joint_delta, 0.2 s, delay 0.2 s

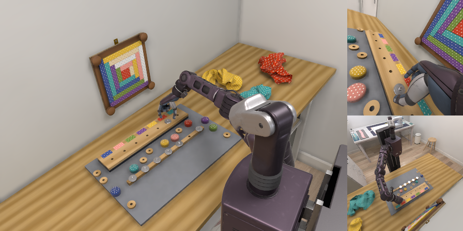R joints 71 49 -54 39 100 -73 -37, 598 -379 67, -10 26 -96, 92 39 0, 31, tips 13 9 105, 12 70 105, 5 36 60, -8 34 53, -18 34 48. Torso joints 596. Base. Camera -37 399 881, 47 -62 -63, -83 -55 -9

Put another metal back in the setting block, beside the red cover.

R530510455507528497510503t500497500i500502500m500500502r500500501l500500500 B500500500
